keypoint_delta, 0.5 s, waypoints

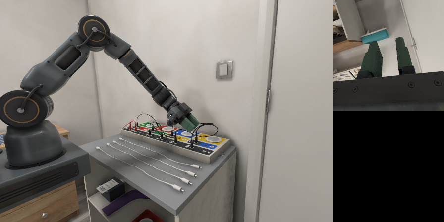R 101 179 605, 66 63 -42, 64 -16 76, 26. Base. Camera 1140, -1 18 98, 100 3 0

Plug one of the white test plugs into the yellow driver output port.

R492648496525464491514478501
